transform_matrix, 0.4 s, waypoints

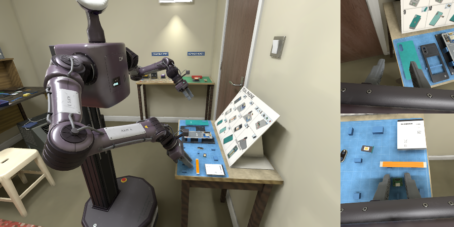R 496 -101 16, 60 15 -79, 24 -97 0, 28. L 432 377 167, 63 -9 -77, -14 -99 0, 50. Base. Camera 559 -687 535, -23 88 -42, 97 24 -2
right matrix: 0.764 0.237 0.601 0.496 0.184 -0.972 0.149 -0.101 0.619 -0.004 -0.785 0.016; gripper: 0.028
left matrix: 0.761 -0.139 0.634 0.432 -0.109 -0.990 -0.086 0.377 0.639 -0.004 -0.769 0.167; gripper: 0.050
base: 0.000 0.000 0.000

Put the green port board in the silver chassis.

right matrix: 0.760 0.237 0.605 0.497 0.185 -0.972 0.148 -0.101 0.623 0.000 -0.782 0.015; gripper: 0.024
left matrix: 0.762 -0.139 0.633 0.432 -0.110 -0.990 -0.085 0.377 0.639 -0.005 -0.769 0.166
